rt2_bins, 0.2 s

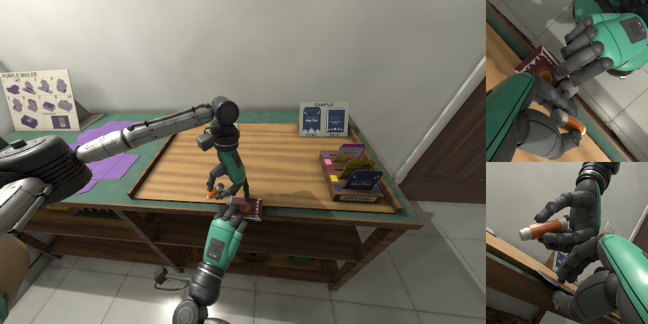R 417 161 775, 87 -6 -50, 49 -5 87, 17, tips 15 31 124, 24 63 125, 6 64 125, -10 40 65, -21 39 59. L 445 217 828, -22 59 -77, 9 80 59, 12, tips 16 -32 124, 21 -59 127, 4 -58 126, -22 -136 106, -20 -37 55. Base. Head 18 29. Camera 189 28 1204, 69 27 -67, 30 -95 -7

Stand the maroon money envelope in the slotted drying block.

0 130 128 128 128 128 128 197 127 121 129 128 132 128 128 132 129 128 127 130 128 128 130 128 128 128 128 128 128 255 128 128 128 128 128 128 128 128 128 128 128 128 128 128 128 128 128 128 128 128
